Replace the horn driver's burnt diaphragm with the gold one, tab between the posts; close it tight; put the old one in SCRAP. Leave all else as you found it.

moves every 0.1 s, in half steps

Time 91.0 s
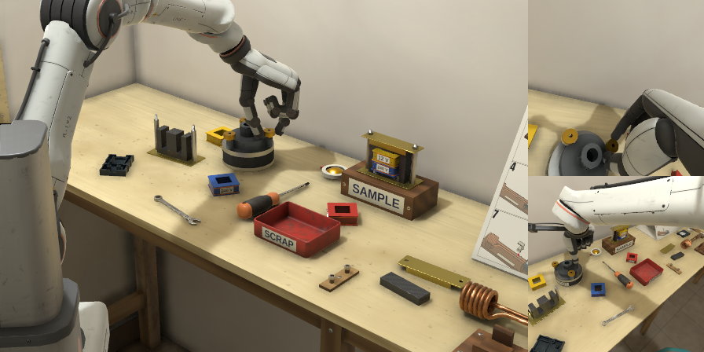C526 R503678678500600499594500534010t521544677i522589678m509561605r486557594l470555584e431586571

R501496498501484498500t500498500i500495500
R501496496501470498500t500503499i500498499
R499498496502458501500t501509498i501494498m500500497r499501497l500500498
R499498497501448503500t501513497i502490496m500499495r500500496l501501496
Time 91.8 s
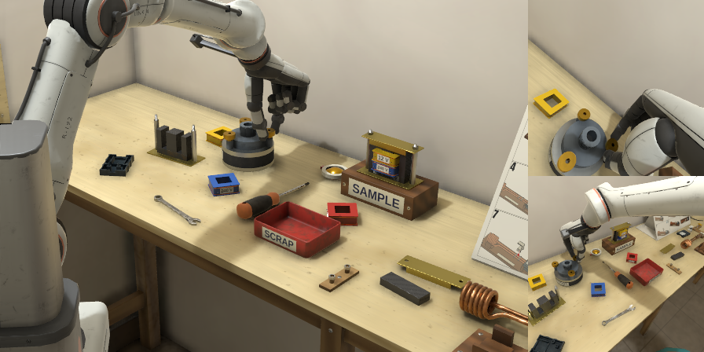C526 R503678678500600499555501583007t522546676i522588677m509561597r486557587l470557578e435583564

R501496498502456501500m500500496r500501496l500501497
R501496498502456501500m500500496r500501496l500501497
R499496497502454501500
R499496497502452501500m500501496r499501496l500501497
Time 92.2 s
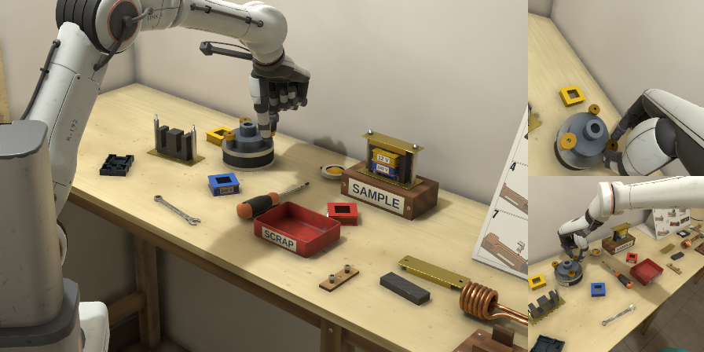C526 R503678678501600499524501597007t522546676i522588678m510561593r486558583l470558575e439585564

R501496498501448503500
R498496499501442503500
R499496497501438503500m500502498r500502499
R499496497501438503500
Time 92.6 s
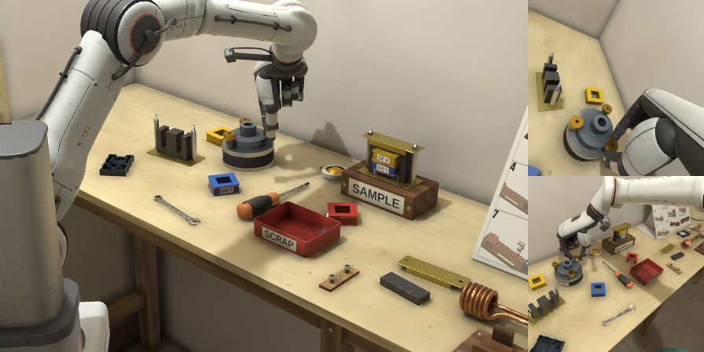C526 R503678678501600500480501598008t522546676i522588678m510564590r486559580l469559573e447591568

R499496497501444503500
R499496497499456502500t499510498r499502499l500500499
R499496497499468502500
R499496497499484502500
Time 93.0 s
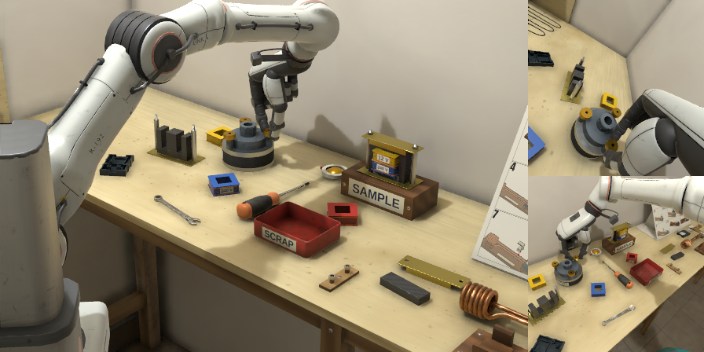C526 R503678678501600500452500588009t522546676i522588678m510564589r485561580l469559572e454600574

hold
hold
R497496497499508502500t500507498i502491498
R497496497500518500500t500502499i500497499
